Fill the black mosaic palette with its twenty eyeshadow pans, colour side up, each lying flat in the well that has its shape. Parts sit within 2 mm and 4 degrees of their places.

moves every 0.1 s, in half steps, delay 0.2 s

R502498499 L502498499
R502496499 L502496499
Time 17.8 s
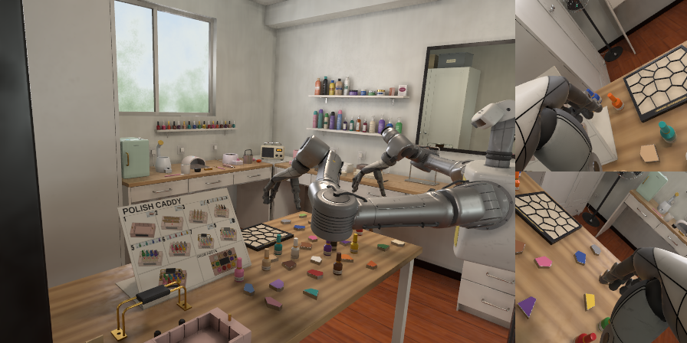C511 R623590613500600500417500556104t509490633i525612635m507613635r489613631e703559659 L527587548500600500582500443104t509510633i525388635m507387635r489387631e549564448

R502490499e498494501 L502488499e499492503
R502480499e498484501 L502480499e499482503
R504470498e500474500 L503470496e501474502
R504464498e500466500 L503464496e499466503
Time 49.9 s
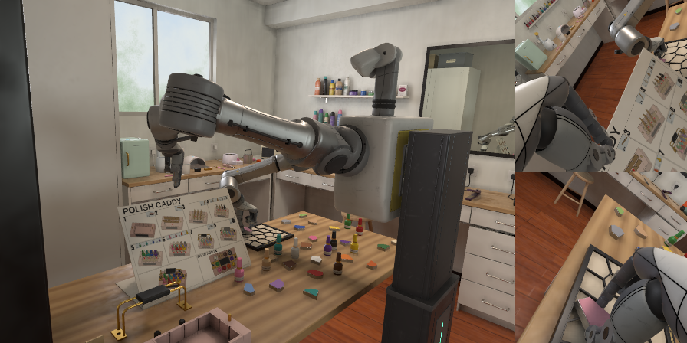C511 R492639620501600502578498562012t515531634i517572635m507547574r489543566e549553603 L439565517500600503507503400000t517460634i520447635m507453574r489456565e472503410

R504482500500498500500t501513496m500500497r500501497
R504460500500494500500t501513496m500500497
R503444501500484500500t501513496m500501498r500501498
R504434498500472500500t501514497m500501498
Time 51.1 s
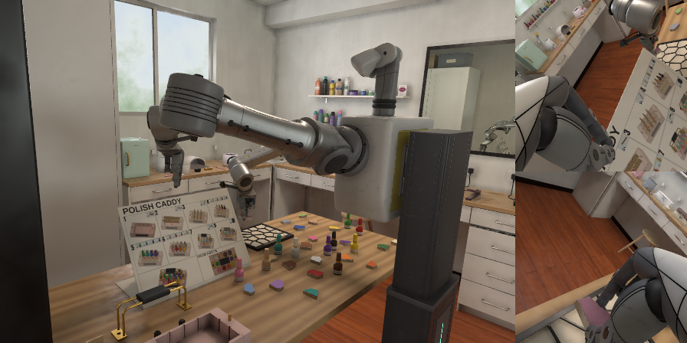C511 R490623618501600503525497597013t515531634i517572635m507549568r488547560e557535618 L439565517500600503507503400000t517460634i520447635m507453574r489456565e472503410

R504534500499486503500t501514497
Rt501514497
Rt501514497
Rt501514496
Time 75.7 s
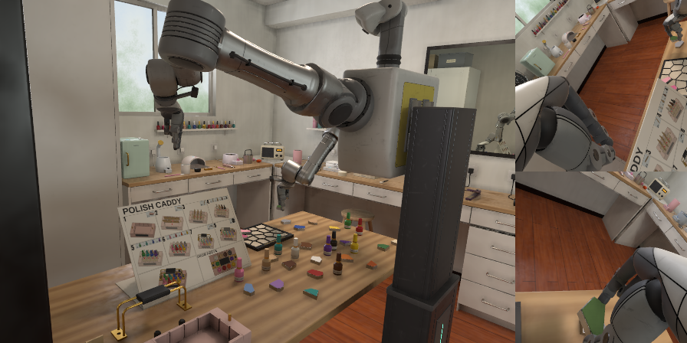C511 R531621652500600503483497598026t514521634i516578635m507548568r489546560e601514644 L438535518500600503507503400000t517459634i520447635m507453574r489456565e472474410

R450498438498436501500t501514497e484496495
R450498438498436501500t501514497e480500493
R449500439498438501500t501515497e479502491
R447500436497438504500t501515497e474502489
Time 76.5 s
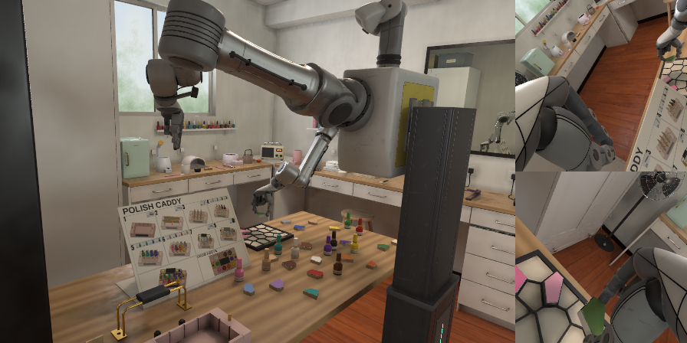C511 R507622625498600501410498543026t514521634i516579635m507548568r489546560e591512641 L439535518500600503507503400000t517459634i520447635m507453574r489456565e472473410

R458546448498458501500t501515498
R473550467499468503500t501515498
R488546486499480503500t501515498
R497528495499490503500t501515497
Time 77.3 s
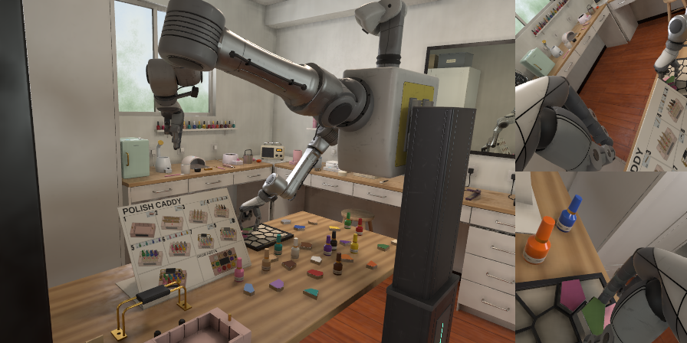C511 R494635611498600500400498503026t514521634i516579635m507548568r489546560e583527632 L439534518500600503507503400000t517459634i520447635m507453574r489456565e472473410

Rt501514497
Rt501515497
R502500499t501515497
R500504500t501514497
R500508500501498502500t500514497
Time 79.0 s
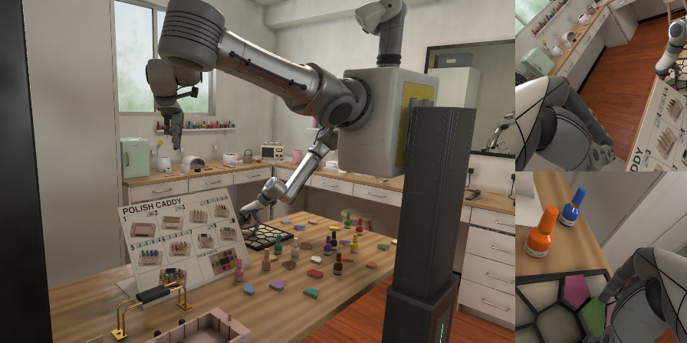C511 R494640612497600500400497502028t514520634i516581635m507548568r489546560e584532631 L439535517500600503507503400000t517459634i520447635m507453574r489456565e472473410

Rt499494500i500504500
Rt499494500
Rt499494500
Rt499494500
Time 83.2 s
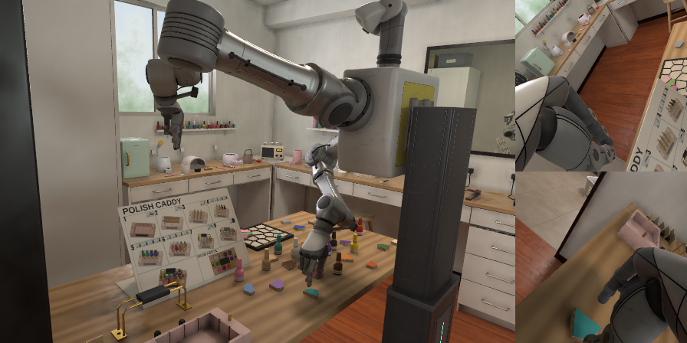C511 R549633498499600497438497422026t514522634i516581635m506547580r489543572e569554602 L438535517500600503507503400000t517459633i520446635m507453574r489456565e472474410

R503504501
R501516502e513514500 Li500498500
R500528500e529528498 Li500498500
R500534500501500502500e539538497 Li500498500
R503532501e539538497 Li500498500
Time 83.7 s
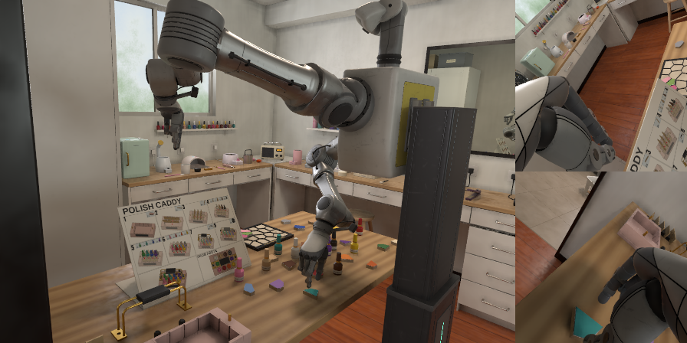C511 R549635498499600497438497422026t514522634i516581635m506547580r489543572e570556602 L439535517500600503507503400000t517459634i519446635m507453574r489456565e472474410

R503526501e533530498 Lt501497499i500498500
R503518501e521520497 Li500498500
R502508499 Li500498500
Li500498500
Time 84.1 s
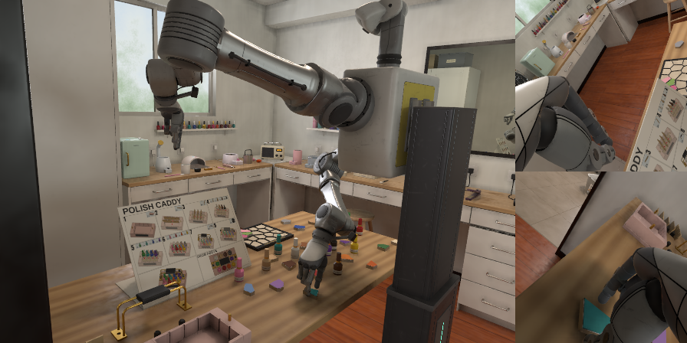C511 R548642498499600498438498422026t514522634i516581635m506547580r489543572e578563601 L439535517500600503507503400000t517459634i519446635m507453574r489456565e472474410

Li500498500
Rt501504500i500497500 Li500498500
Rt501505500i500496500 Li500498500
Rt501505500i500496500 Li500498500
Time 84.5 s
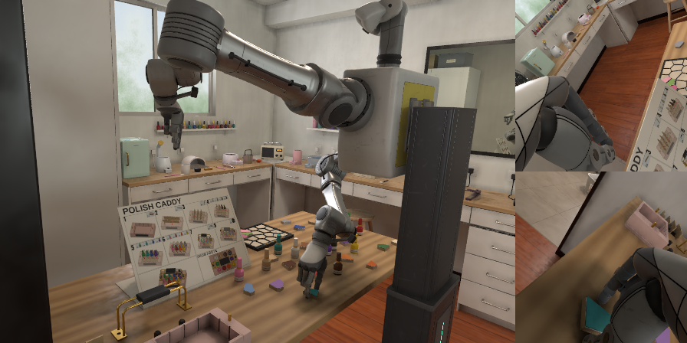C511 R548643498498600498438497422026t514521634i516581635m506547580r489543572e579564601 L438535517500600503507503400000t517459634i520447635m507453574r489456565e472474410

Rt501504500i500496500 Li500498500
Rt501504500i500496500
Rt501504500i500496500
Rt501504500i500496500
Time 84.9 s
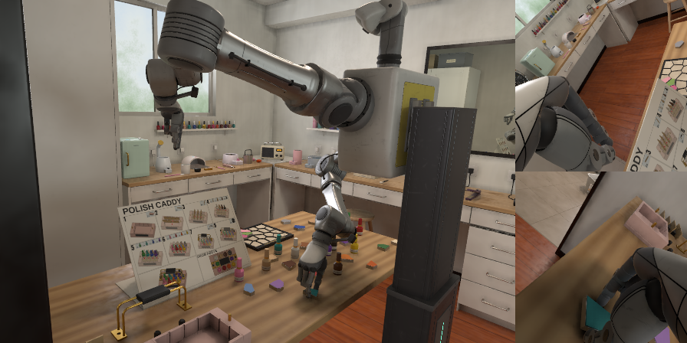C511 R548643498498600498438497422018t515527634i517576635m506547580r489543572e579564601 L439535517500600503507503400000t517459634i520447635m507453574r489456565e472474410

Rt500502499i500498499
Rt500507498i500492498m500500498r500500498
Rt501512497i501487497m500500496r500500497
Rt501513497r500500497
Rt501514497i502487497m500500497r500500497
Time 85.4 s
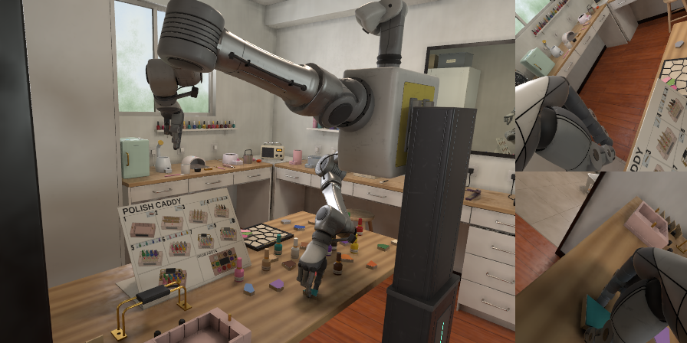C511 R548643498498600498438497422015t515529634i517574635m506547580r489544571e579564601 L439535517500600503507503400000t517459634i520447635m507453574r489456565e472474410

Rt501514497m500500497r500500497
Rt501514497m500500497r500500497
Rt501514496m500500497r500500497 Li500497500
Rt501514496m500500497r500501497 Li500497500
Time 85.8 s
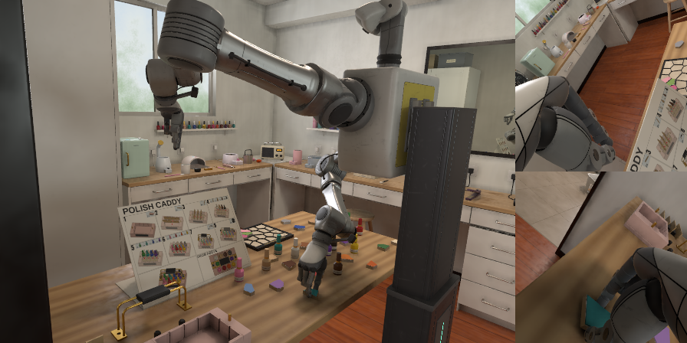C511 R548643498498600498438497422014t515530634i517573635m507547575r489544567e579564601 L439535517500600503507503400000t517459634i520447635m507453574r489456565e472474410

Rt501514496m500500497r500501497 Li500497500
R501500502t500513496m500500497r500501497 Li500498500
Rt500513496m500500497r500501498
Rt500513497m500501498
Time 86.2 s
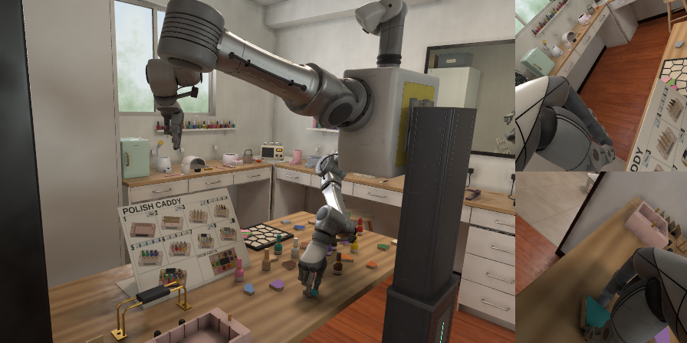C511 R548643498498600498438497422014t515530634i517573635m507547571r489544563e579564601 L439535517500600503507503400000t517459634i520447635m507453574r489456565e472474410

Rt500514497m500501498r500502499 Li500497500
Rt500514497 Li500497500
R502496499t500514496 Li500497500
R503476501t500513496e502496508 Li500497500
R501452502t500514496e504492516 Li500497500
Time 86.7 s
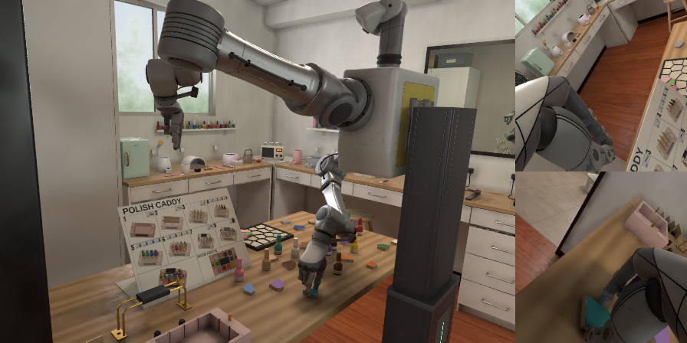C511 R548643498498600498438497422014t515530634i517573635m507548568r489547560e579564601 L439535517500600503507503400000t517459634i520447635m507453574r489456565e472474410

R498428508t500514496 Li500498500
R490414519t500514497
R482414537t500513497
R469424556t500513497e471418555
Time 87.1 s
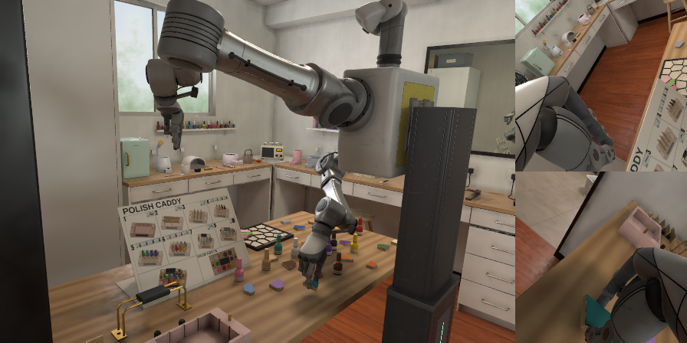C511 R548633499498600498438497422014t515530634i517573635m507548567r489547560e579562604 L439535517500600503507503400000t517459634i520446635m507453574r489456565e472474410

R458444573t500514496e481412561
R453464585t500514496e493414563
R451482590t500514496e504424557
R447494591t500513496e509430550
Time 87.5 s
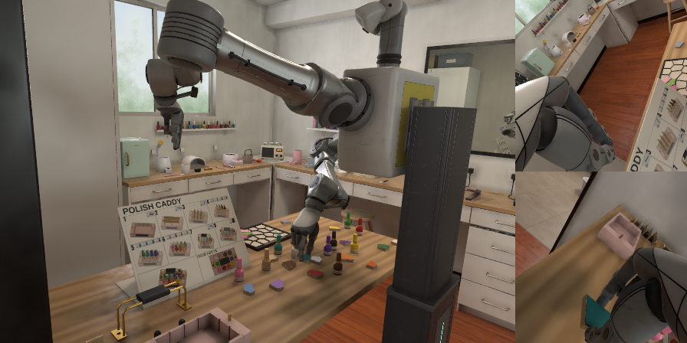C511 R541617511498600498438497422014t515530634i517573635m507548567r489547560e574546616 L438535517500600503507503400000t517459634i520447635m507453574r489456565e472474410

R446498593t500513496e510434543
R448500592t500513497e508436536 Li500497500
R448500592t500513497e504440528 Li500497500
R448498592t500514497e499436523 Li500497500
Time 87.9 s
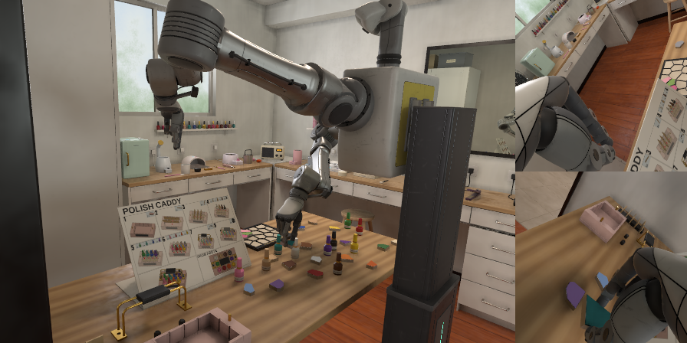C511 R530615531498600498438497422014t515530634i517573635m507548567r489547560e576530627 L439534518500600503507503400000t517459634i520447635m507453574r489456565e472474410

R448498592t500514496
R448498592t500514496
R448498592t500514496
R448498592t500513496
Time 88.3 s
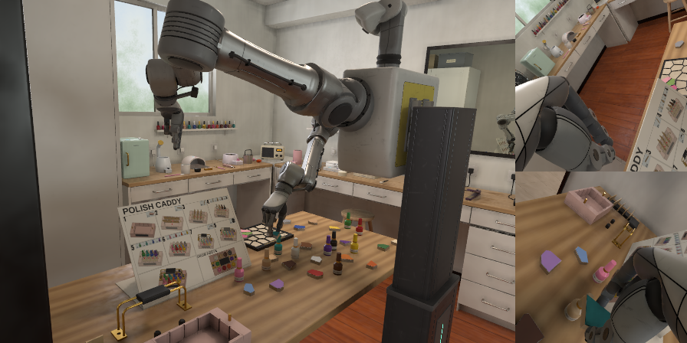C511 R518615552498600498438497422014t515530634i517573635m507548567r489547560e577517632 L438535517500600503507503400000t517459634i520446635m507453574r489456565e472474410

R449502590t500513497
R449506590501498502500t500513497
R450520589t500513497
R454536582t500514496
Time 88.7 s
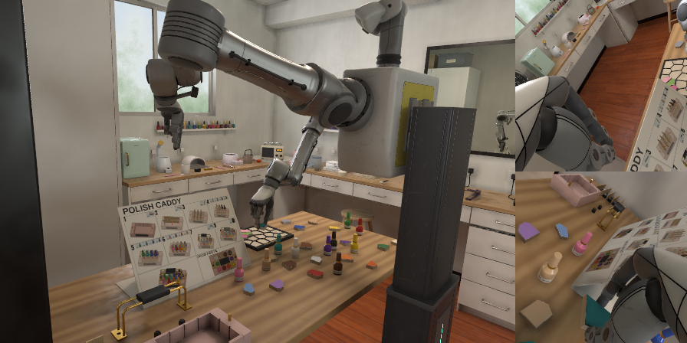C511 R507616573498600497438497422014t515530634i517573635m507548567r489547560e574507632 L439535518500600503507503400000t517459634i520446635m507453574r489456565e472473410

R463556566t500514496e475548470
R476570547t500514496
R489570526t500513497
R499554510t500513497
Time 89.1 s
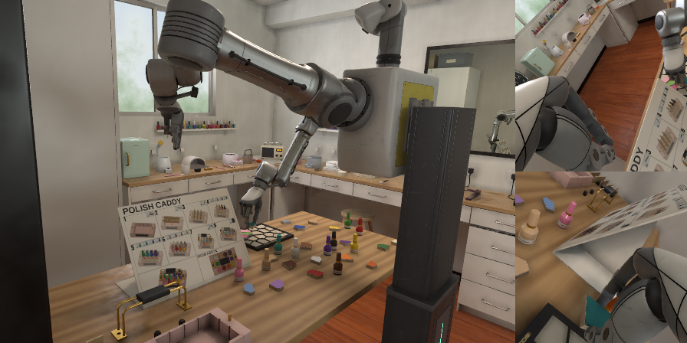C511 R497624590498600497439497421014t515530634i517573635m507548567r489547560e568509627 L438535517500600503507503400000t517459633i520446635m507453574r489456565e472473410

R503530501t500513496
Rt500514496
Rt500514496
Rt500513497
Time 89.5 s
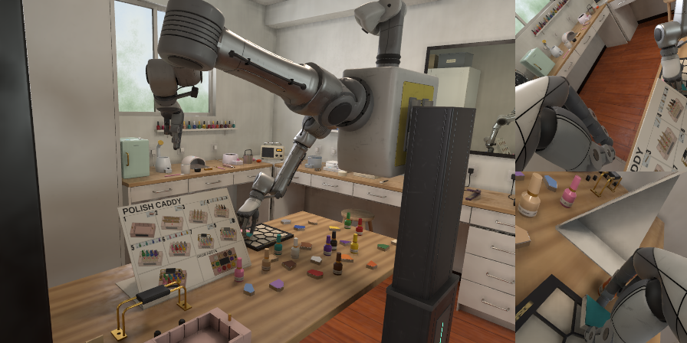C511 R495636594498600497439497421015t515530634i517573635m507548567r489547560e566520623 L438535518500600503507503400000t517459633i520446635m507453574r489456565e472473410

Rt500513497
R502502499t500513497
R502506499500502500500t500514496
R502510499t500514496
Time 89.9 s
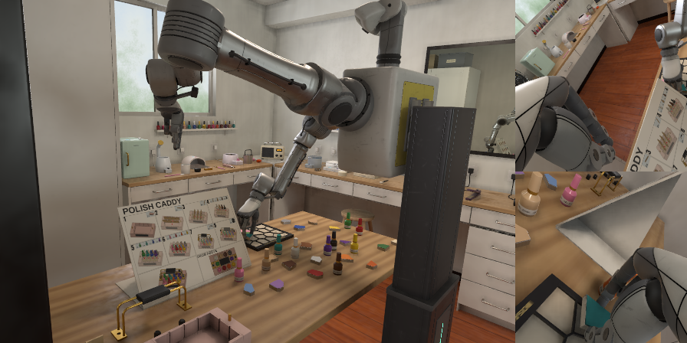C511 R495636594498600498439497421015t515530634i517573635m507548567r489547560e566520623 L439535518500600503507503400000t517459633i520446635m507453574r489456565e472473410

R502512499t500514496
R503512501t500513497
R503510501t500513497
R504506500t500513496i502486496
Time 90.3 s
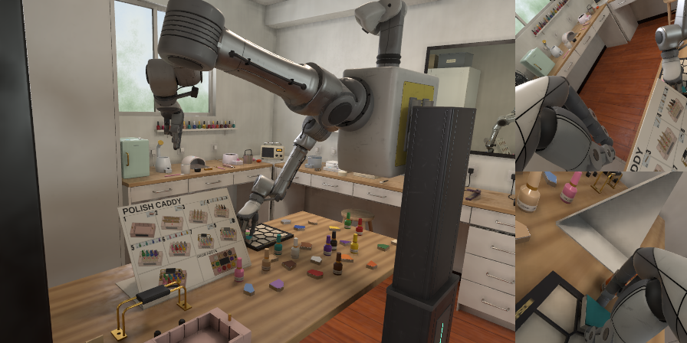C511 R495638594498600498438497422014t515530634i517573635m507548567r489547560e566523622 L439535517500600503507503400000t517459633i520446635m507453574r489456565e472473410

R504504500t500510498i501490498
Rt500504499i500497499
Rt500499500i500501500
Li500498500
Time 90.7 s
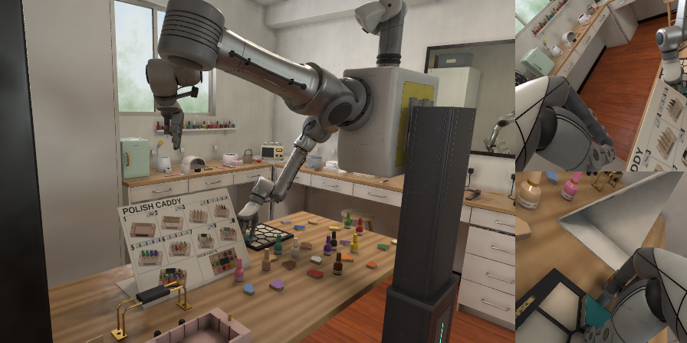C511 R495640594498600498438497422015t515529634i517573635m507548567r489547560e566525621 L439534517500600503507503400000t517459633i520446635m507453574r489456565e472473410

Ri500501501
Rt500500499i500502501 Li499498500
Rt500498500i500505501
Rt500498500i500506500
Rt500498500i500506500
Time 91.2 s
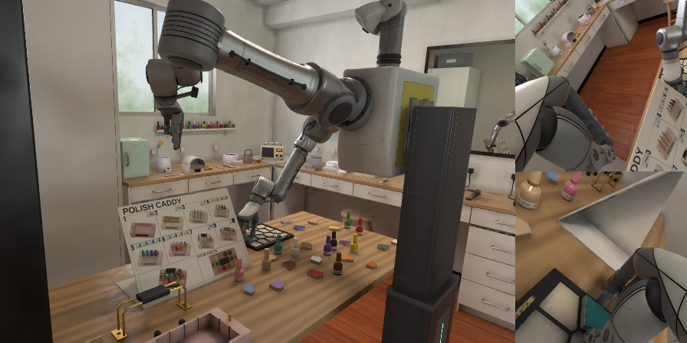C511 R495640594498600498438497422017t515527634i517573635m507548567r489547560e566525621 L439535517500600503507503400000t517459633i520447635m507453574r489456565e472473410

Rt500499500i500506500
Ri500506501
hold
Li500497500
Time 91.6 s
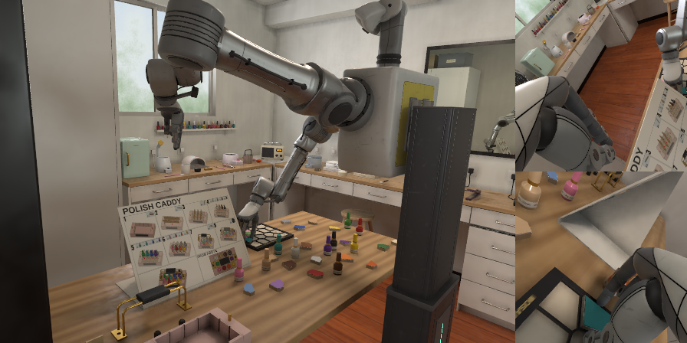C511 R495640594498600498438497422021t514525634i517576635m507548567r489547560e566525621 L439535518500600503507503400000t517459634i519447635m507453574r489456565e472473410

Rt500499500i499500500m500499504r500499503 Li500497500
Ri500498500 Li500497500
Ri500497500 Li500497500
Li500497500
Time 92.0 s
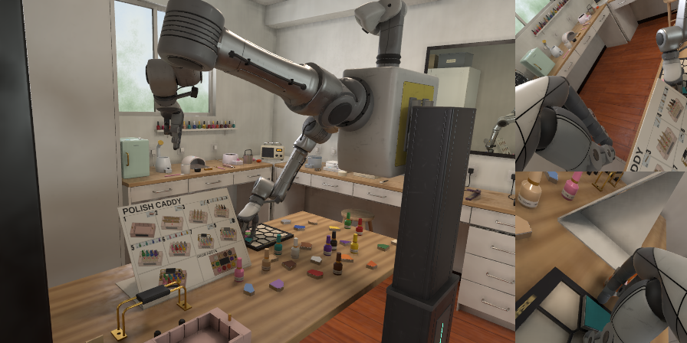C511 R495640594498600498438497422023t514525634i517580636m507548570r489546562e566525621 L438535517500600503507503400000t517459634i519446635m507453574r489456565e472473410

Ri500497499 Li500497500
Li500497500
Li500497500
Li500497500
Li500497500
R504496500i500500501 Li500497500
R504484500 Li500497500
R504462500r500499501 Li500497500
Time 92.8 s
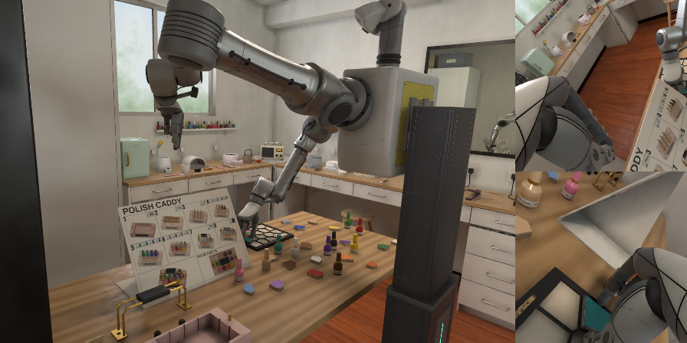C511 R495640594498600498438497422022t514524634i517577635m507547571r489546563e566525621 L439535517500600503507503400000t517459633i520446635m507453574r489456565e472473410

R512438500t499495500i499505500m500500504r500498504 Li500497500
R525416500t499492500i500509500m500500506r500499505 Li500497500
R549414503t499491500i500509500m500500506r500499505 Li500498500
R576424502500502500500m500500504r500499504
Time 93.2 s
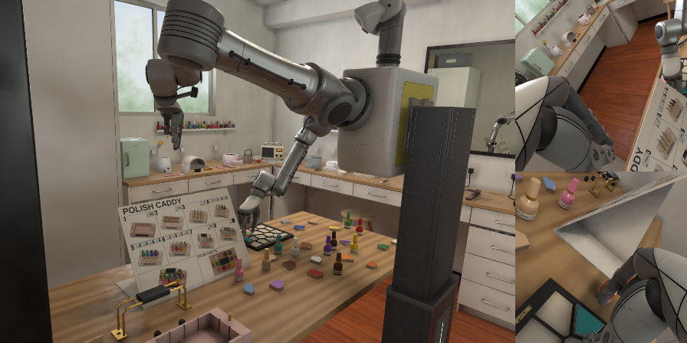C511 R496630594498600498438497422025t514522634i516580636m507547574r489544566e567518625 L438535518500600503507503400000t517459633i520446635m507453574r489456565e472473410

R597446502m500500503
R608468502 Li500497500
R613486502496500497500r500500501 Li500497500
R616496503496502497500 Li500497500
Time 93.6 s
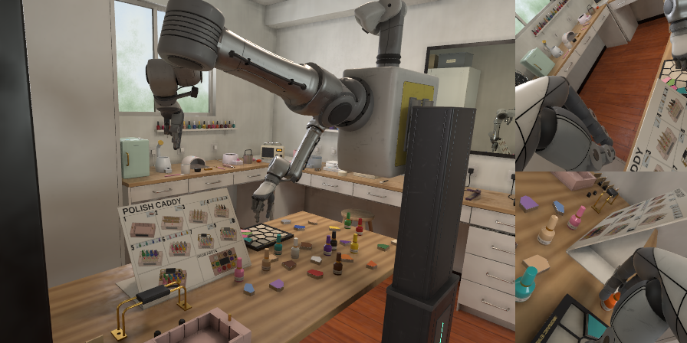C511 R510617594497600499437498422036t513515634i517587636m507547579r489543570e581503637 L439535517500600503507503400000t517459633i520447635m507453574r489456565e472473410

R616502503 Li500497500
R615502501 Li500497500
R615500501500502500500 Li500497500
R616500503 Li500497500
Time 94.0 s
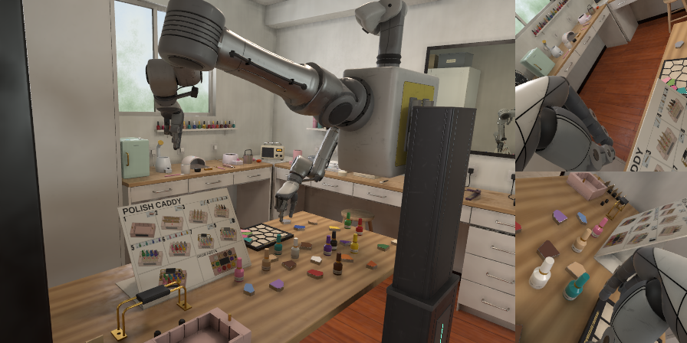C511 R537615594497600498436497423037t513514634i517587636m507547580r489543571e602503646 L439535518500600503507503400000t517459633i520446635m507453574r489456565e472473410

R616500503499502498500 Li500497500
R615500501
R615500501499502498500 Li499498500
R613500502
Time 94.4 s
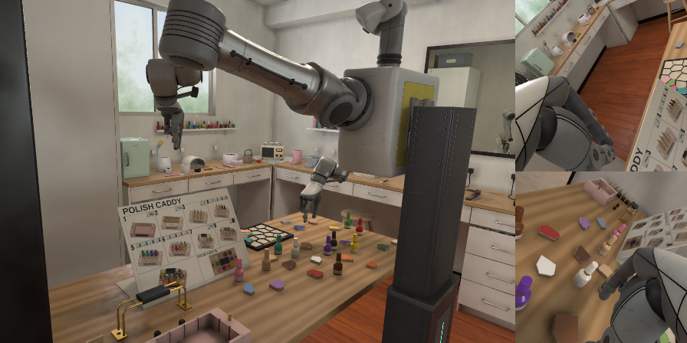C511 R562615594497600498435497424037t513514634i517587636m507547580r489543571e626504649 L439534518500600503507503400000t517459633i520446635m507453574r489456565e472473410

R613500502499502498500
R615500501 Li500497500
R613502502 Li500497500
R613502502499502498500 Li500497500
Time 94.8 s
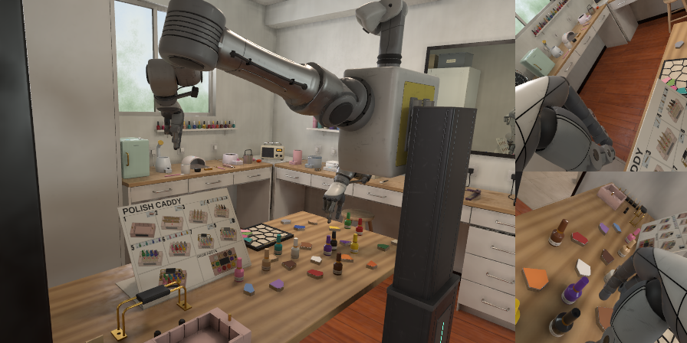C511 R586615594498600498433497425037t513514634i517587636m507547580r489543571e650502646 L439534518500600503507503400000t517459633i519447635m507453574r489456565e472473410

R612500500 Li500497500
R612500500 Li500497500
R610508501500502500500 Li500497500
R608520502 Li500497500
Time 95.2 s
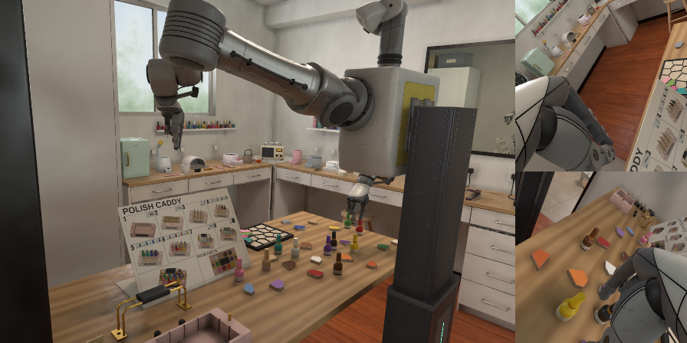C511 R611615593498600498433497426037t513514634i517587636m507547580r489543571e671498639 L439534518500600503507503400000t517459633i520446635m507453574r489456565e472474410

R601538502 Li500497500
R582558501499502498500 Li500497500
R557568501 Li500497500
R530564502 Li500497500
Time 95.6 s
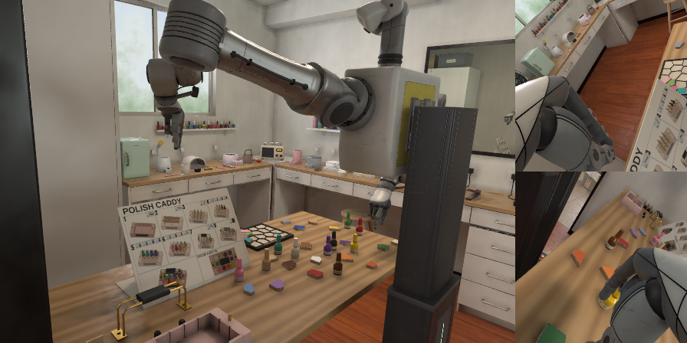C511 R633621593498600498432497427037t513514634i517587636m507547580r489543571e687495629 L439534517500600503507503400000t517459633i520446635m507453574r489456565e472474410

R513544500 Li500497500
R504518498 Li500497500
Li500497500
R501498497 Li500497500
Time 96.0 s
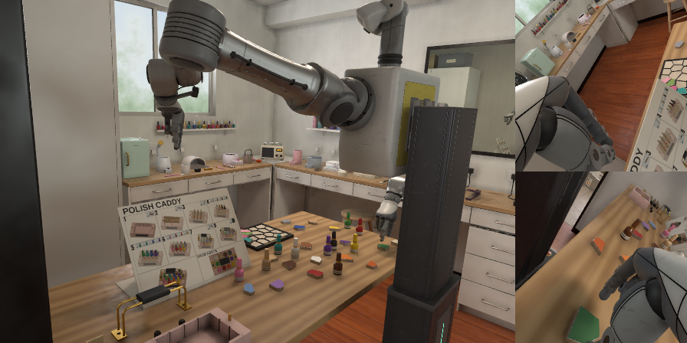C511 R639633593498600497431497427037t513514634i517587636m507547580r489543571e690505626 L439534518500600503507503400000t517459633i520446635m507453574r489456565e472474411

Li500497500
Li500497500
Li500498500
R499500498
hold
R501500497
